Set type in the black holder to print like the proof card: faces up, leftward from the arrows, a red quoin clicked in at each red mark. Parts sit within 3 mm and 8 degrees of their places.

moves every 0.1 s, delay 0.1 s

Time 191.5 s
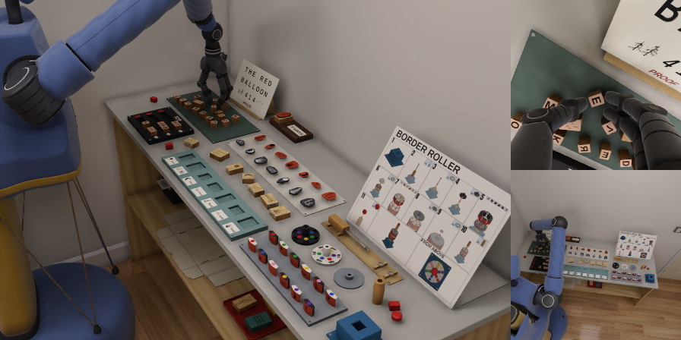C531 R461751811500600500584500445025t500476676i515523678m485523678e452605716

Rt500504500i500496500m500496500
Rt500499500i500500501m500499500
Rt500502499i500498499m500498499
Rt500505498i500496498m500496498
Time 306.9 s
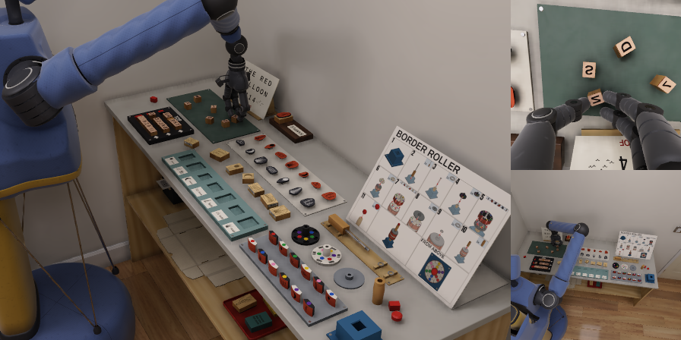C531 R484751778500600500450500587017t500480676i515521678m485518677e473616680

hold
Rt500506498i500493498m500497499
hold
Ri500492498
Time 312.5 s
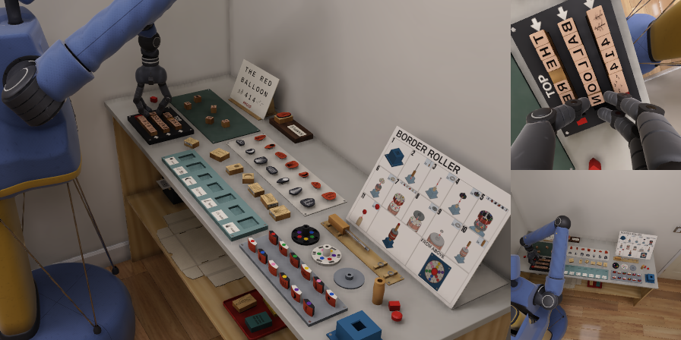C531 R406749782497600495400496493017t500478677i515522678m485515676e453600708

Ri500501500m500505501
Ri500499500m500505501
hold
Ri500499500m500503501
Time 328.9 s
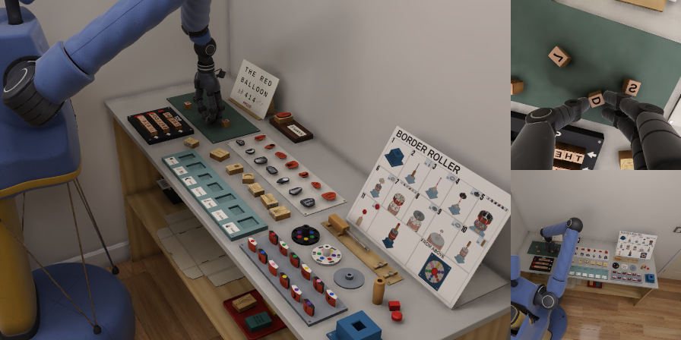C531 R457751773500600500567500425019t500478677i515521678m485520678e460597686

Rt500506498i500495498m500496498
Rt500507497i500494498m500495498
Ri500494498
Rt500506498i500493498m500497500
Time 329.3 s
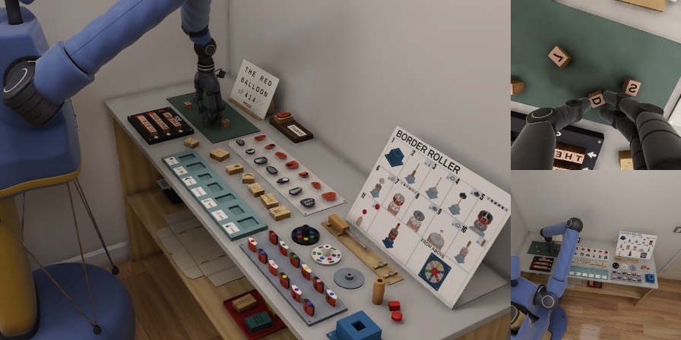C531 R457751773500600500567500425015t500481676i515520678m485516676e460597686

Rm500498500
Rt500505499
R499498501i500492498
R499493501
R499487500
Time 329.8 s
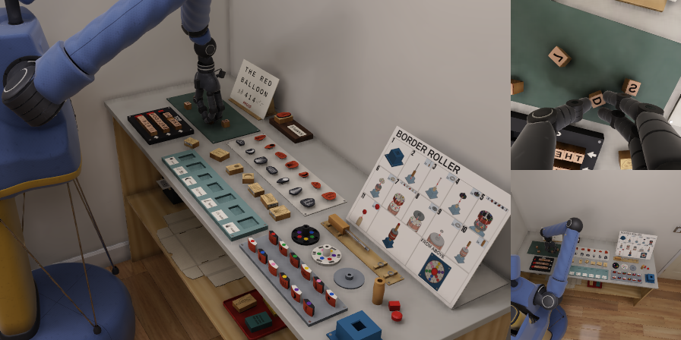C531 R457751773500600500567500425014t500481676i515521678m485514676e460597686

R499481500t500506498i500491497m500499500
R498479501
R495484502500505500500
R491491503499512500500
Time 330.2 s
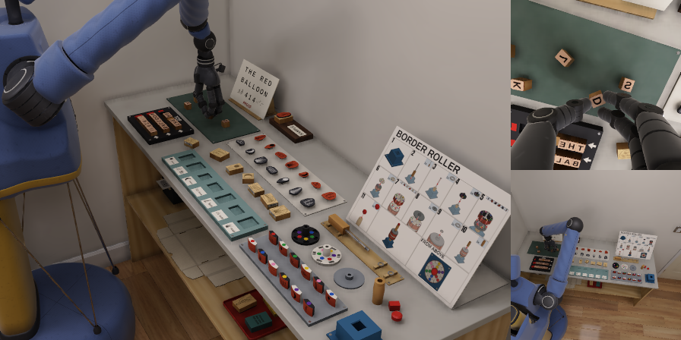C531 R457743773500600501566501425013t500481676i515521678m485514676e458593683

R485494506499523500500
R478494509499532500500e503506506
R473495510499539500500e504508507
R470496510499543500500e506511509
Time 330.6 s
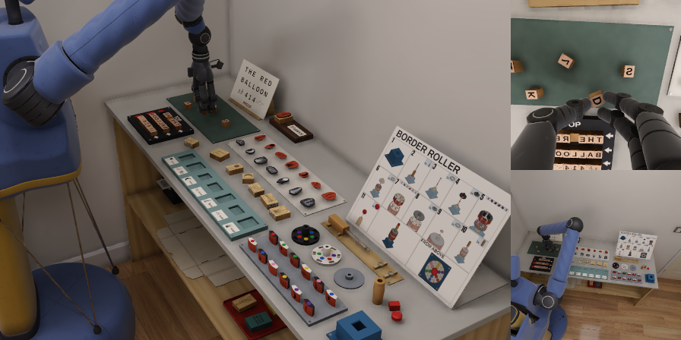C531 R450741776500600500535500406013t500481676i515521678m485513676e458594685

R470498510499545500500e507514509
R470498511500545500500e506514511
R470499511499545500500e506515512
R470499511499544500500e506515514
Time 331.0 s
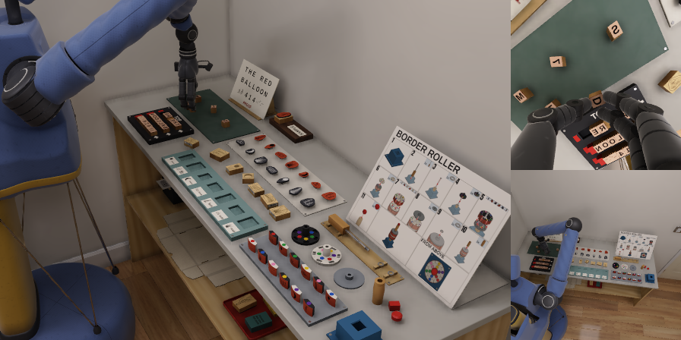C531 R440740779499600499479499402013t500481676i515521678m485513676e460598688

R470500511499544500500e505516515
R470500511499545500500e505516515
R470501511499545500500e504516516
R471502510499543500500e503516517
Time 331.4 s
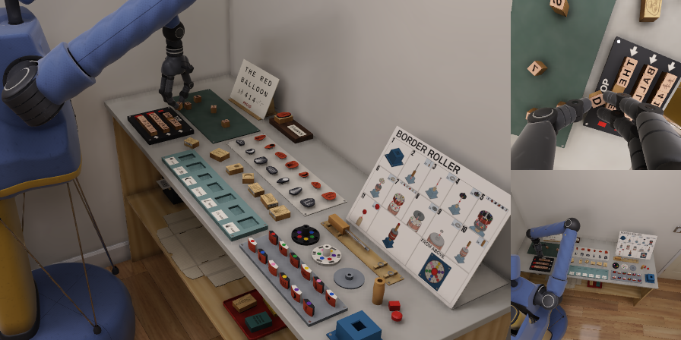C531 R428740784499600499424498434013t500481676i515521678m485513676e462604694

R473503510499539500500
R479504507499530500500
R486505505499520500500
R493509503500510500500
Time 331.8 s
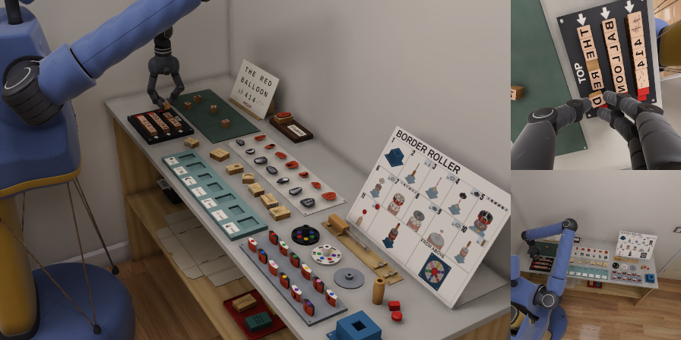C531 R417742788498600498401498487013t500481676i515521678m485513676e463611702

R497512501500504500500
R499509500
Ri500490497m500499500
hold
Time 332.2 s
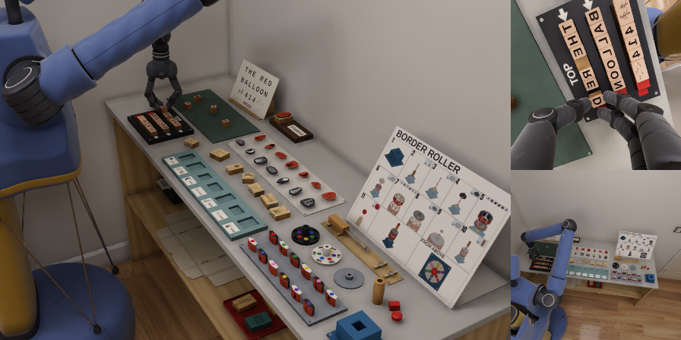C531 R416746788498600498400498493013t500481676i515521678m485513676e464614703

hold
R499500500
R500501499498500500500
R501502499497501500500
R501503499t500505499m500501500
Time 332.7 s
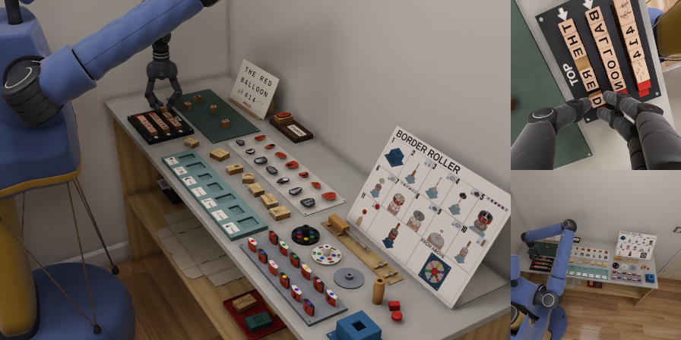C531 R416747788498600497400497493012t500481676i515521678m485513676e464614703

R500504499
R499504499
R499503499t500505498i500492497
R499502499t500504499i500493498m500501501
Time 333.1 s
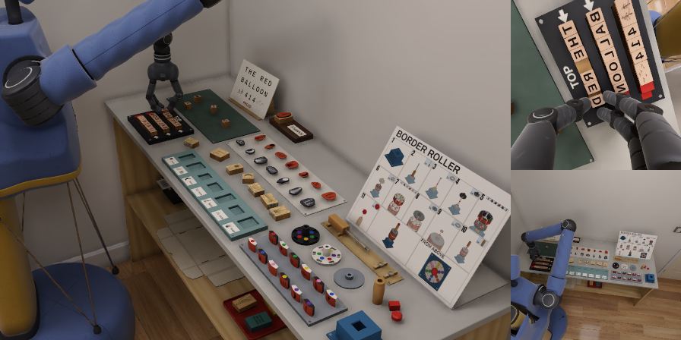C531 R417748787497600496400497494013t500481677i515520678m485513676e464615704

R500500499t500502499i500496499m500501500
Rt500501500i500499500m500499500
Rt500499500i500501500m500501500
Rt500497500i500503500m500503500
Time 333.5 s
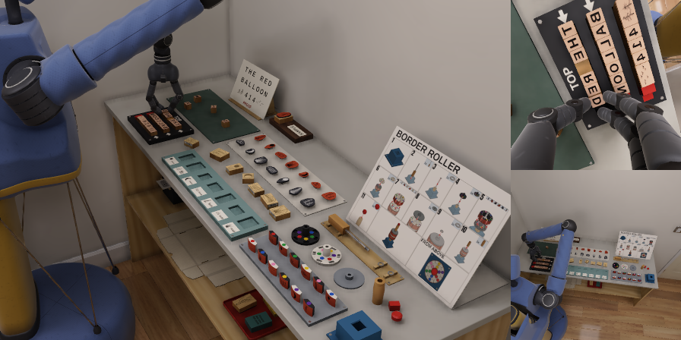C531 R417749787497600496400497494014t500480677i515521679m485514677e464615704

Rt500496500i500504500m500505500
hold
Rt500497500i500501500m500504501
Ri500499499m500504501
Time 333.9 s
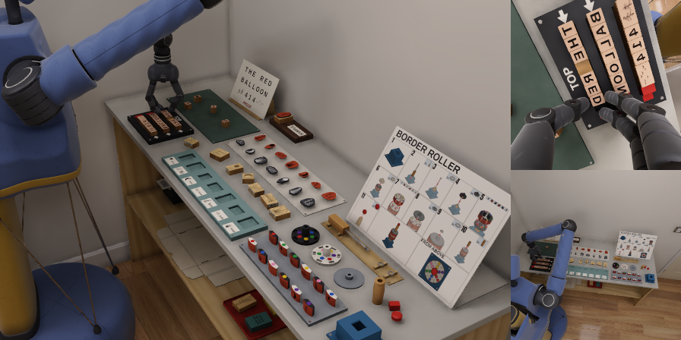C531 R417749787498600496400497494022t500476677i515525679m485518677e464615704

hold
Rm500503501
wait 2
R499496501m500501500
R499491500m500501500e499494496
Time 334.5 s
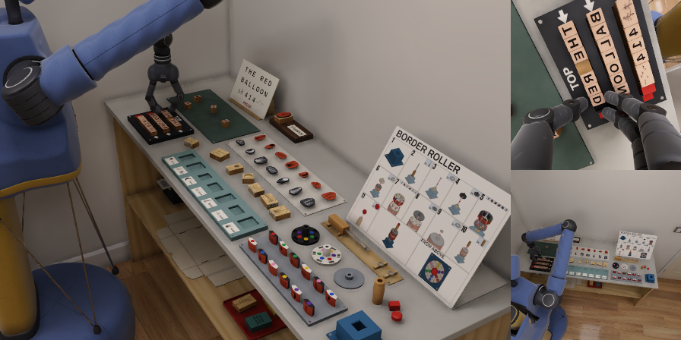C531 R417749787498600496400497494025t500475677i515523678m485522678e464615704

R499486500e498491494
R499484499t500499500i500501500m500502500e498491493
R501486496500502500500m500502500e501493490
R505487490500504500500e504493484
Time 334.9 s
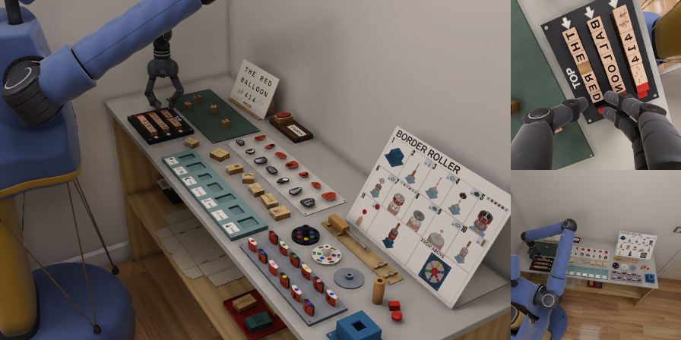C531 R417744786498600496400497494026t500475677i515524678m485523678e463612702

R511482477500508500500e507491470
R516476465500511500500e508487456
R522471455500515499500
R525472450499517499500
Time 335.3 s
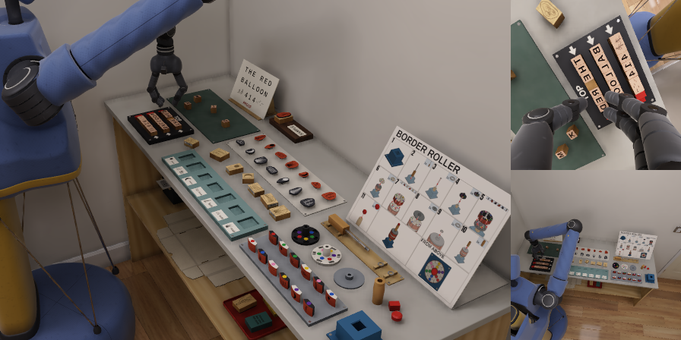C531 R422736775497600497400498507027t500474677i515524678m485524678e465607690

R527478447499518499500
R528486448499518499500e508496436
R529493448499518499500e506500438
R528497449499518499500e505504440
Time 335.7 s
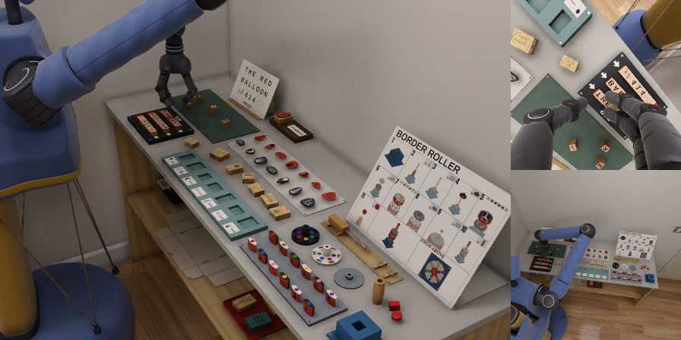C531 R436728750498600498407499536027t500474677i515524678m485524678e469603656

R528499449498518500500e503506441
R529499448498518499500e501508439
R530499449499518499500e498510439
R530499450499518499500e496510438
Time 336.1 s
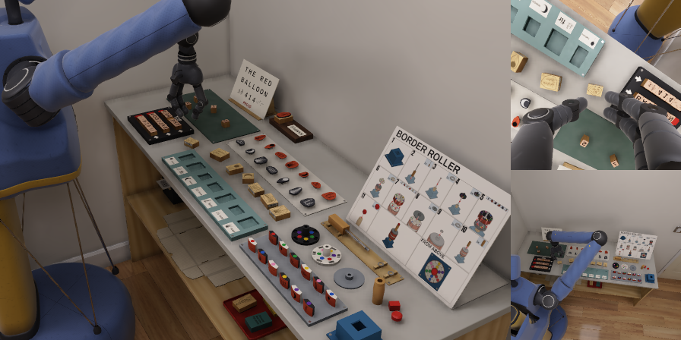C531 R448728729498600498419499559027t500474677i515524678m485524678e470607630

R531499450499519499500e493511441
R531499450499519498500e491512443
R531499451499518498500e489513445
R531498451499518499500e487514447
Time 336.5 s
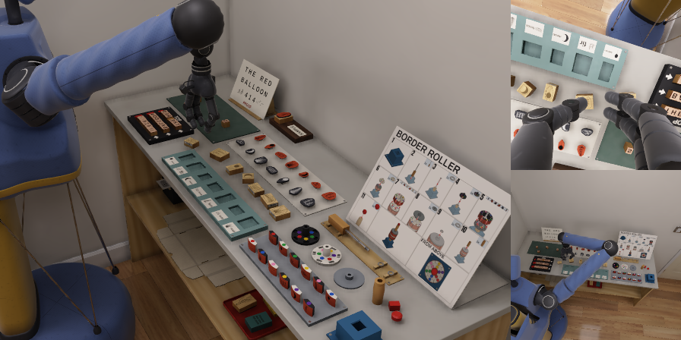C531 R462728707498600498438500578027t500474677i515524678m485524678e466611605

R532499452499518499500e485515450
R533499451499518499500e484515452
R532499452499518499500e484517456
R533498452499518498500e483516458
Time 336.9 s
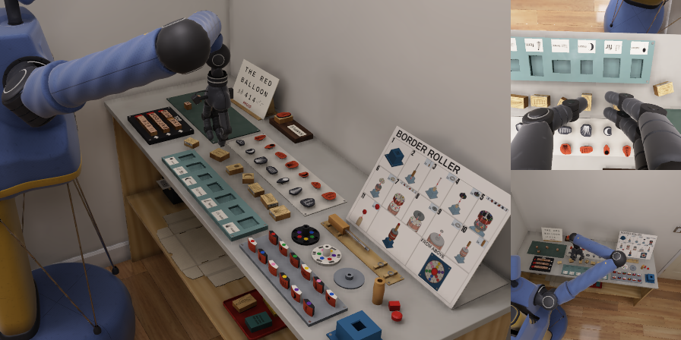C531 R474728689497600499457500590027t500474677i515524678m485524678e460616589

R534498453499518498500e483516462
R535498453499518498500e483516464
R535498453499518499500e484516468
R535498453499518499500e485515472
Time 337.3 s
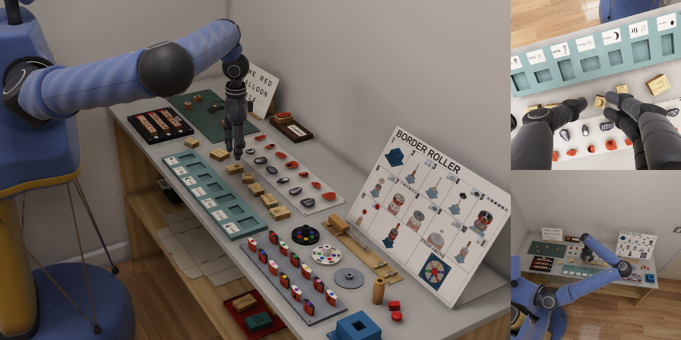C531 R488728668498600499482500598027t500474677i515524678m485524678e453622572

R536498453499518499500e487515476
R536499454499518498500e488514479
R536498454498518498500e489509483
R537498454498518498500e490504487
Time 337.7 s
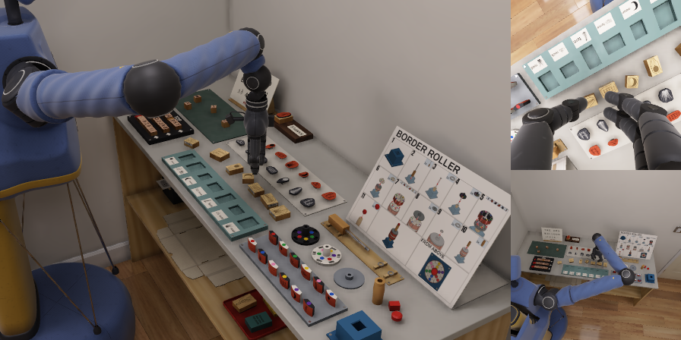C531 R505728646498600500512501599027t500474677i515524678m485524678e445629559

R538497455499518498500e492501491
R538498455499518499500e494502493
R539497455499518499500e497502496
R539497456499518498500e500502499
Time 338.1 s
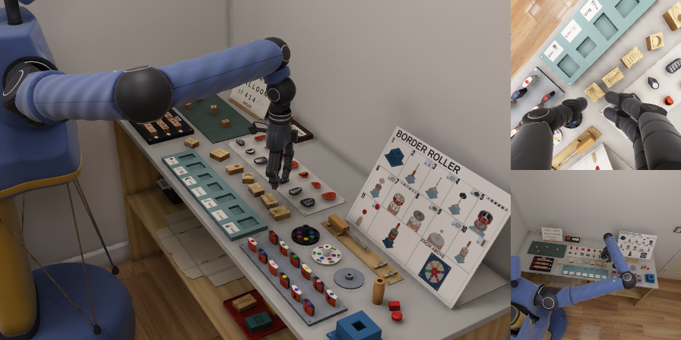C531 R521728627498600500537501593027t500474677i515524678m485524678e442630556

R540497456499519498500e502502501
R540497456499518498500e505503504
R540498456499518498500e509502508
R540498457499518499500
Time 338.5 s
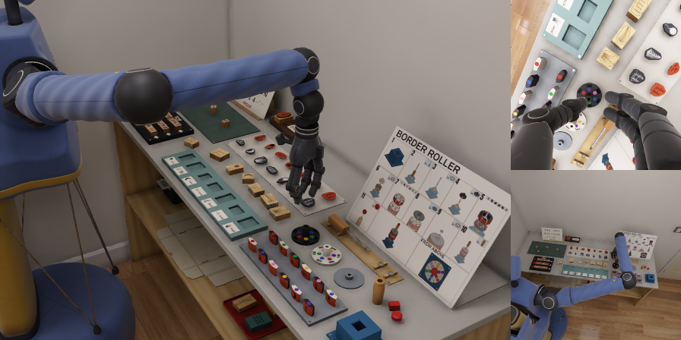C531 R535728610499600501558500582027t500474677i515524678m485524678e443630556

R541498458499518499500
R541498458499518498500
R542499457498518498500e521504522
R542501459498518498500e526505528
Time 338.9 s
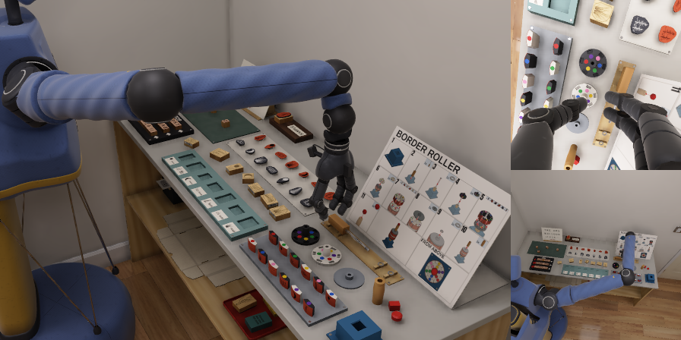C531 R552729591499600501577500563027t500474677i515524678m485524678e448632560

R539500464499516498500e529507531
R534500469499514498500
R525499477499510498500
R516498486499507499500
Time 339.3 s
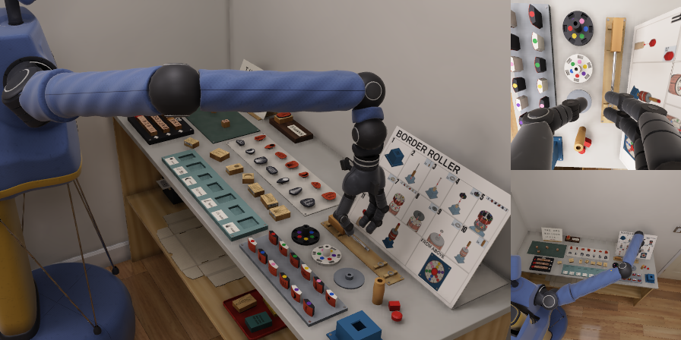C531 R567730576499600501590500544027t500474677i515524678m485524678e457634571

R508497495
hold
hold
hold
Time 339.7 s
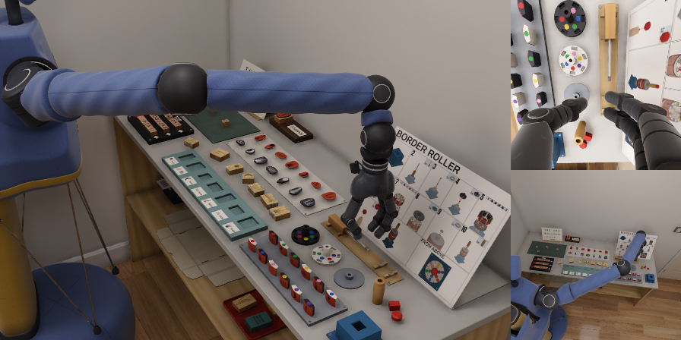C531 R571730573500600501591500541027t500474677i515524678m485524678e461635576

hold
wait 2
R498497501
hold
hold
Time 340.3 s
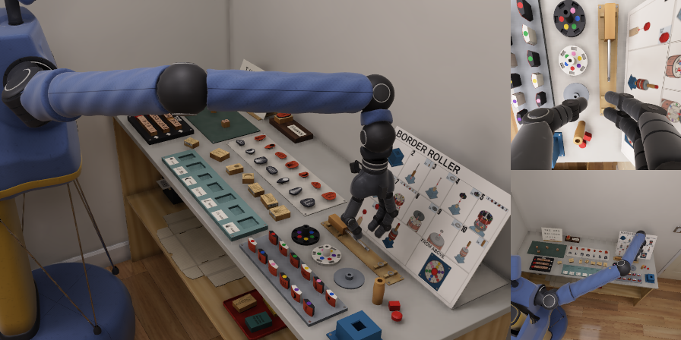C531 R571730573500600500591500541027t500474677i515524678m485524678e461635576

hold
hold
B500496500
B500488500
B500479500
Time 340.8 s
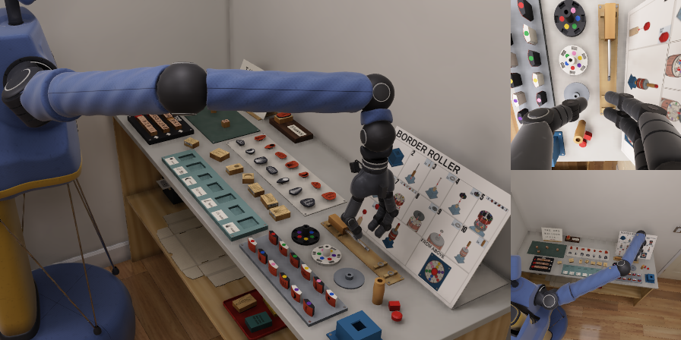C531 R571730572500600500591500541027t500474677i515524678m485524678e461635575

B500472500
B500466500
B499461500
B499459500
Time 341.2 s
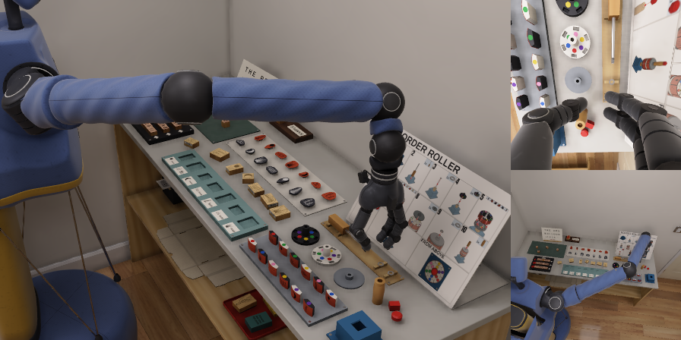C531 R575730560500600500591500541027t500474677i515524678m485524678e465635565

B500458500
R498497502 B500459500
B500461500
B500466500
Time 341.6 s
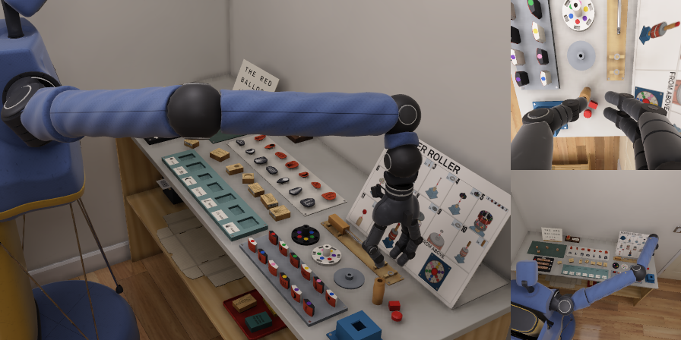C531 R581730542500600501591500541027t500474677i515524678m485524678e471635545

B500473500
B500481500
B500489500
hold
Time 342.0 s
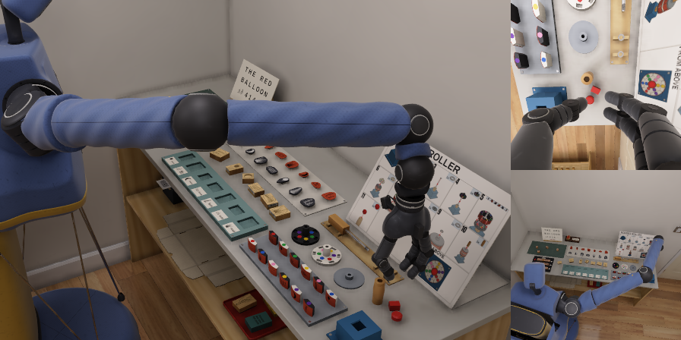C531 R584730534500600501591500541027t500474677i515524678m485524678e474635536

hold
hold
hold
hold
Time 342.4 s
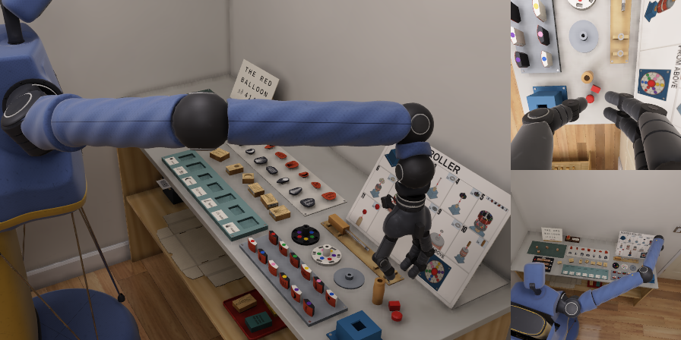C531 R584730534500600500591500541027t500474677i515524678m485524678e474635536

R497502503
R495507507
R495514507500499500500
R496520504
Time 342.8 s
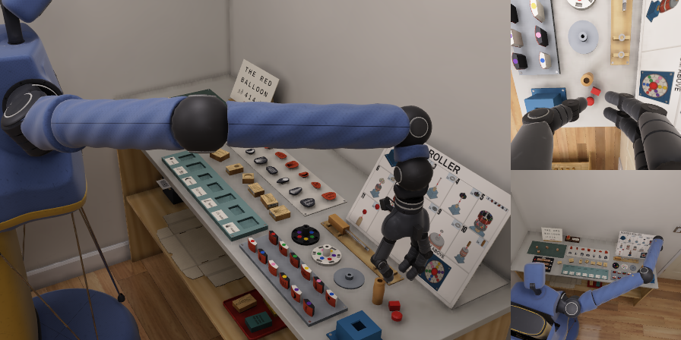C531 R583733536500600500591500541027t500474677i515524678m485524678e474636535

R497523502
R498522501
R498518501500500499500
R498514501
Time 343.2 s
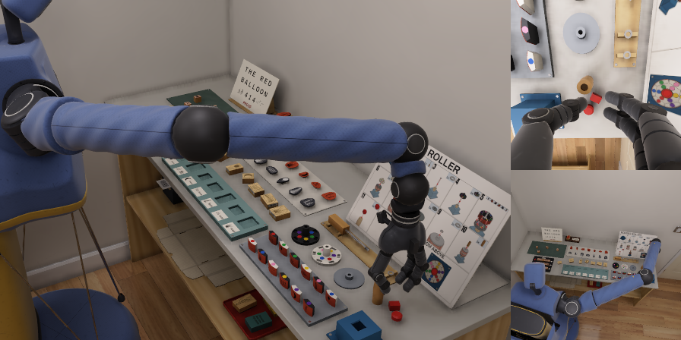C531 R583743536500600500591500542027t500474677i515524678m485524678e474641533

R498510501
R499506501
R499502501
hold
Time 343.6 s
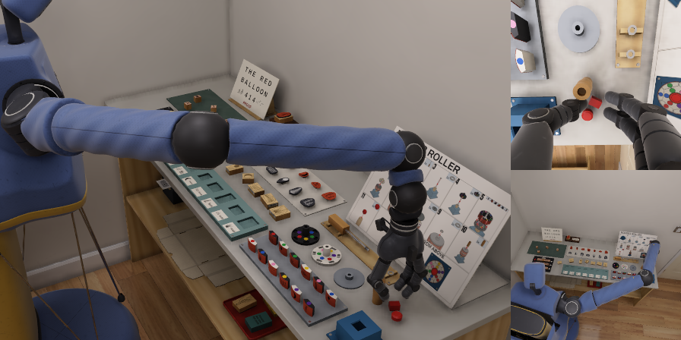C531 R583747537500600500591500541027t500474677i515524678m485524678e474643532

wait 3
R498498500
hold
R498497500
R498497500
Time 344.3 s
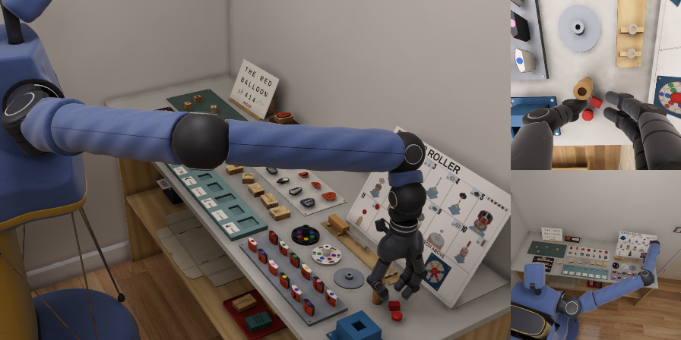C531 R583747536500600500591500541027t500474677i515524678m485524678e474643532

hold
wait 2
R498501501
R498503501
R498503501
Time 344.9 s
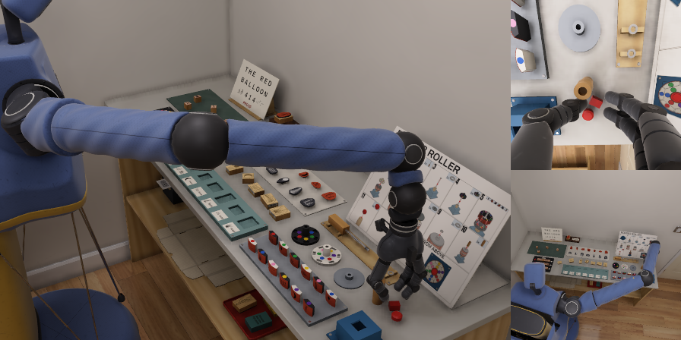C531 R583748536500600500591500541027t500474677i515524678m485524678e474644532

R498502501
R498503501e505503506
R498504501
R499503501
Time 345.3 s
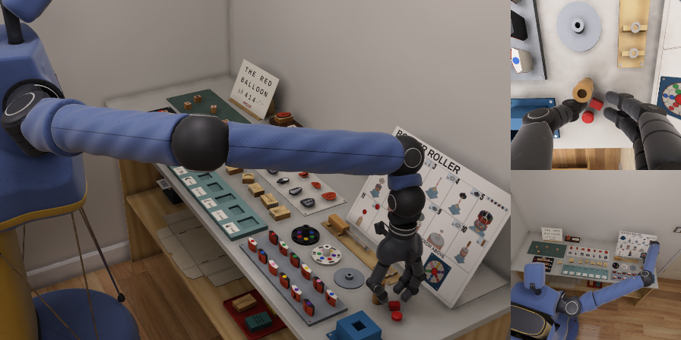C531 R582749536500600500591500541027t500474677i515524678m485524678e474644532

R499503501
R498504500
R498504500
hold
